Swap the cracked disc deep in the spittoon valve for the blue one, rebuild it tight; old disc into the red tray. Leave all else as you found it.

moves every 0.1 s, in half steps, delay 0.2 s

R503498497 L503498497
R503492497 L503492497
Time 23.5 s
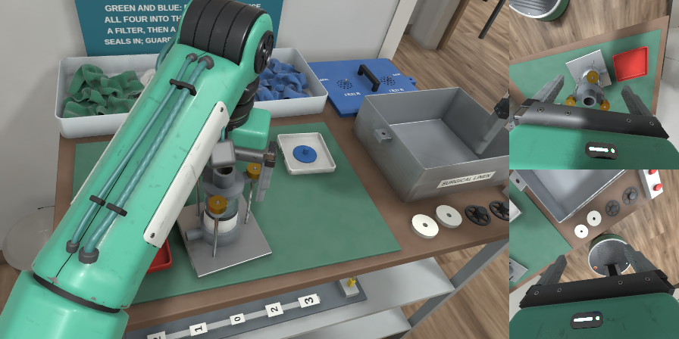C546 R616592359499600501599501488110e701549320 L496598332499600499401500512110e468582253

R501478498e494484500 L503478497e500480503
R500466497e496468502 L501464498e500464500
R501462496e496464502 L503462497e500458500
R504474495e496476502 L503472497e500470500
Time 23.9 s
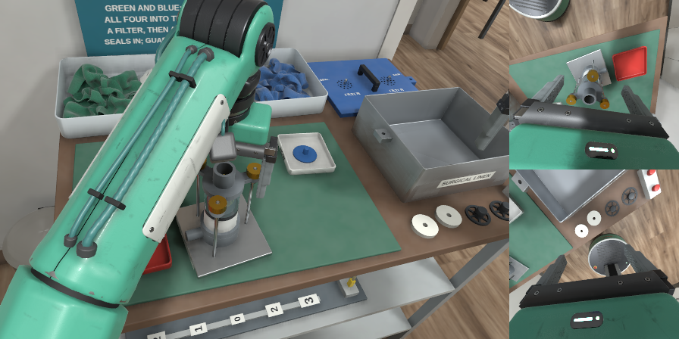C546 R616588359499600501599501488110e701545319 L496594332500600499401500512110e468578253

hold
L501496498
R501498498
hold
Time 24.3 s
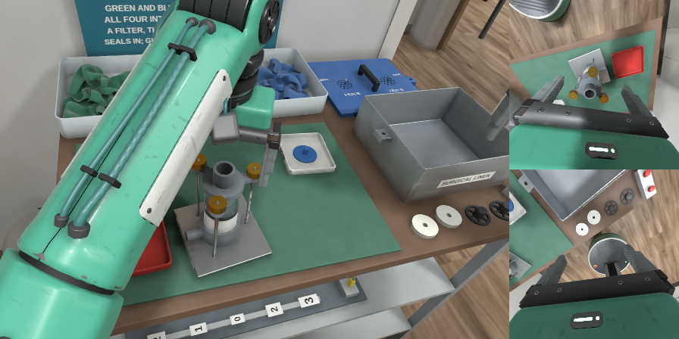C546 R616585359500600500599501488110e701542320 L496591332500600499401500512110e468575253

hold
hold
hold
hold
hold
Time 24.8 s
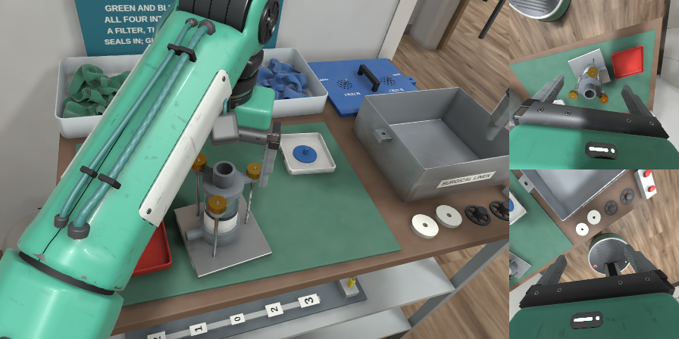C546 R616585359500600500599501488110e701542319 L496591332500600499401500512110e468575253

L503498500
hold
L504498498
L506498500
L504498501500502500500
L504498501
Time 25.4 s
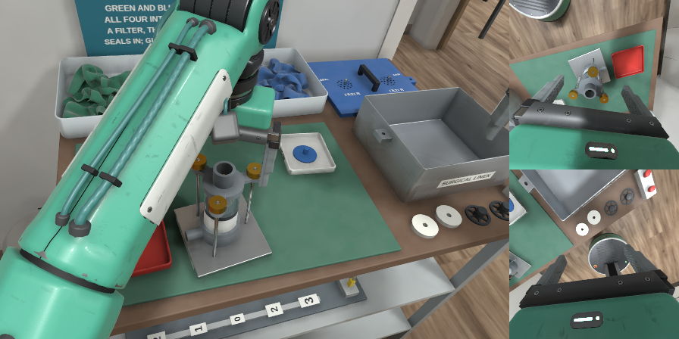C546 R616585359500600500599501488110e701542319 L497591332500600499401500512110e468574254

L504498501
Re496502502 L506498500e502504507
L506498500
L506496502501502498500
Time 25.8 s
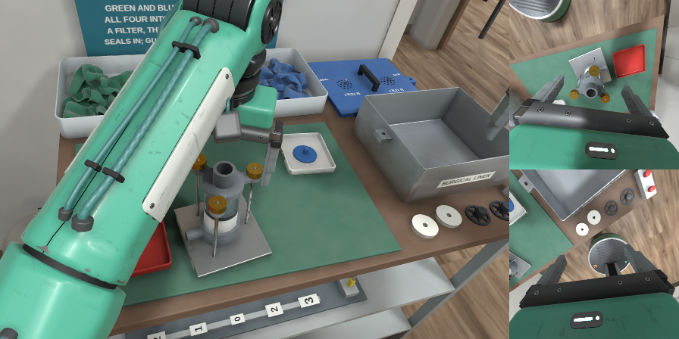C546 R616585359500600500599501488110e701542319 L497591333500600499401500513110e468574254

L506498502
L506498502
Re497502500 L506498502e501500508
L504496501500502500500
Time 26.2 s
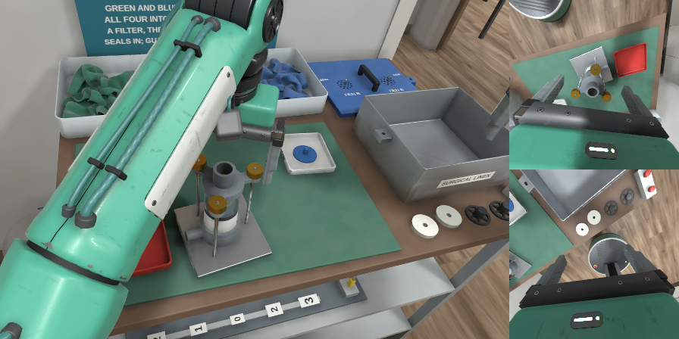C546 R616585359500600500599501488110e701542320 L498591334500600499401501514110e468574255

L504496501
L504498501
Re496504502 L504498501502500501500e500496506
L504496501e500496506
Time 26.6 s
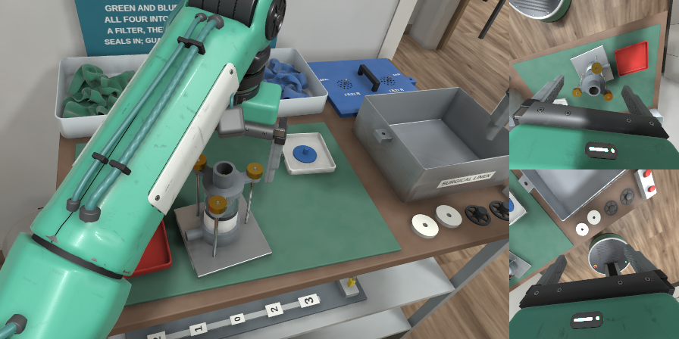C546 R616585359500600500599501488110e701542320 L499591335501600499401501515110e468574256

L504496501e500492506
L504498501500502500500e499492504
L503496500e499490504
Re494504500 L503496500e500490503
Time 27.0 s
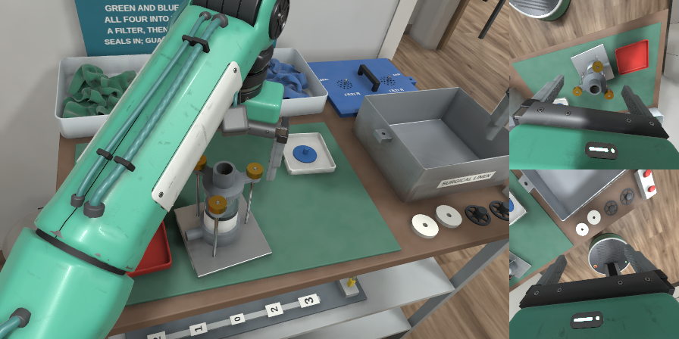C546 R616585359500600500599501488110e701542320 L499591336500600500401500515110e469574257

L501496498e500490500
Le500490497
L500498497e502494501
L500498497502500501500e500506506
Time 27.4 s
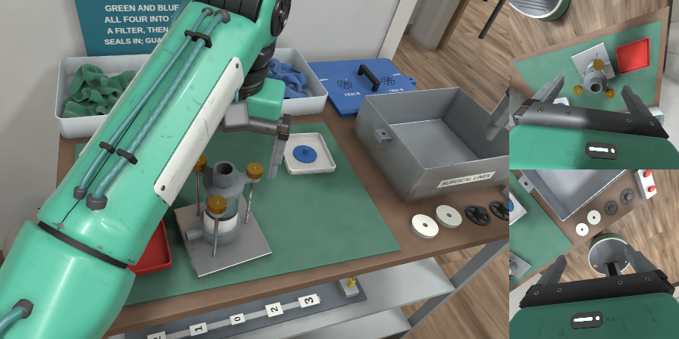C546 R616585359500600500599501488110e701542320 L500590337500600500401500516110e469572257

L500498497e499508507
L500498497e500490497
Re494500500 L498496496499498502500e498484496
L500498494e500496500
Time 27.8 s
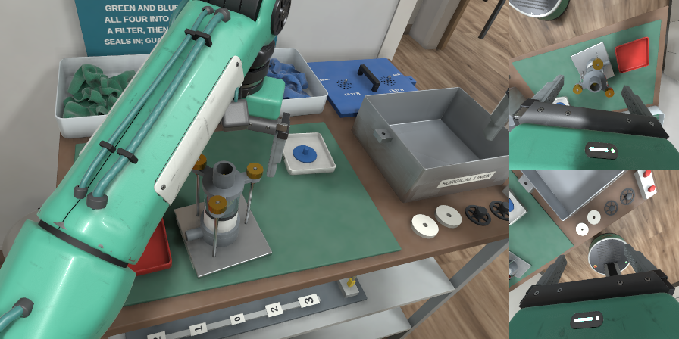C546 R616585359500600500599501488110e701542320 L499590337500600500401500516110e469572257

L498496496e500504500
L497500497e500506500
L497500497e500508500
L498498496501498498500e500506500
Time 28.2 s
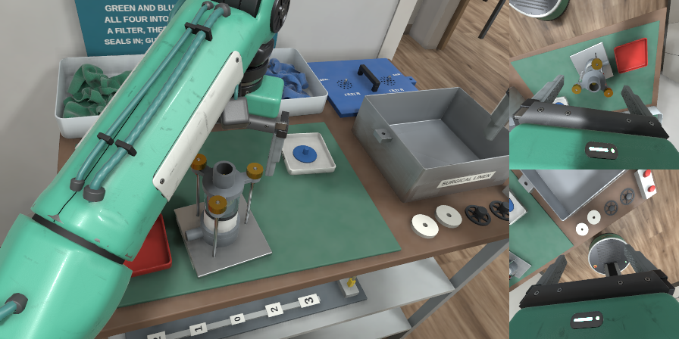C546 R616585359499600500599501488110e701541320 L499590337499600499401499515110e468569257

L498498496
L498498496
L498498496e500508506
L498500496500498500500e500510506
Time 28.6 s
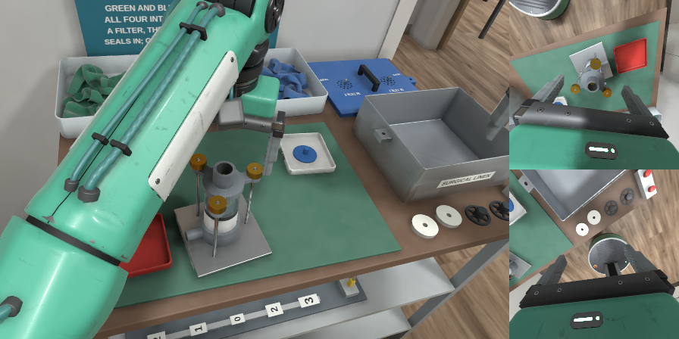C546 R616585359499600501599501488110e701542320 L498590337500600500401500514110e468569256

L498500496e500510503
L498500496e500500500
L498500496e498498499
Le498500499
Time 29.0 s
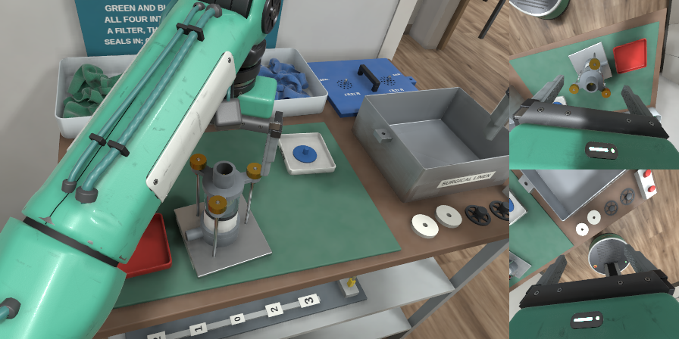C546 R616585359499600500599501488110e701542319 L497591337500600500401500513110e468568255

L500500494500498500500e499506502
Le499508502
L500500497e499508502
L500500497501500498500e497506503
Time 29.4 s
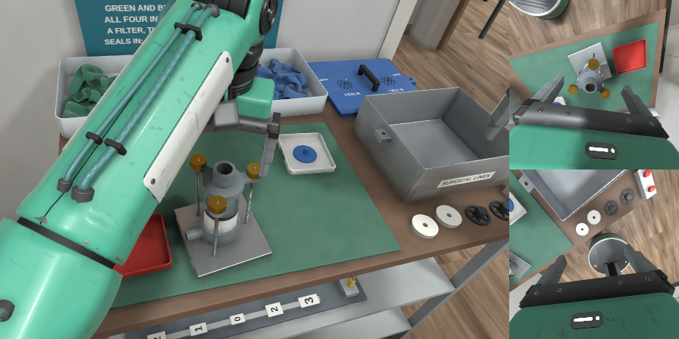C546 R616585359499600500599501488110e701542319 L497591337500600499401500512110e468567254

Le497508503
Le498510506
L500498497e499510507
Le498508506
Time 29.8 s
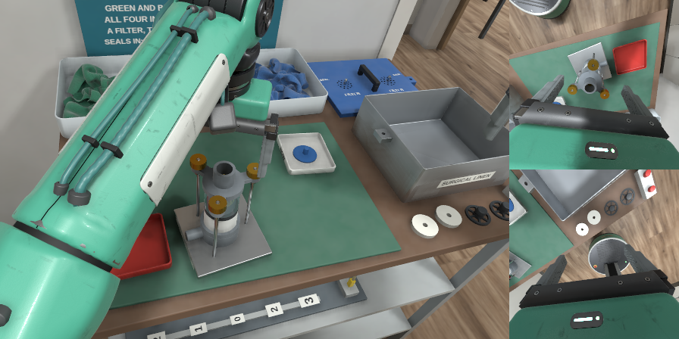C546 R616585359499600501599501488110e701542319 L497591337501600500401501512110e468568254

Le499506504
L503498497e499506504
Le499506504
Le499506507
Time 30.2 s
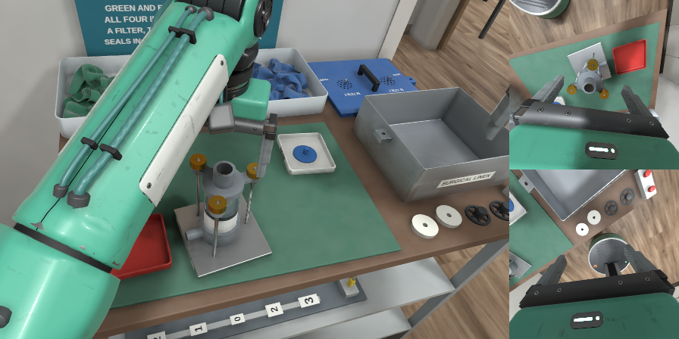C546 R616585359500600500599501488110e701542319 L496592337501600500401501513110e468568254

Le499506507
Le500508503
Le499506504
hold
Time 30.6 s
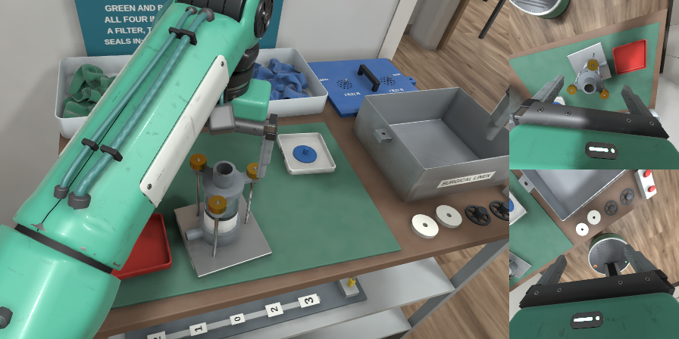C546 R616585359500600500599501488110e701542319 L496592337500600500401500513110e468569254

hold
hold
L503498497
R505498497 L505498497 B500501500
B500502500
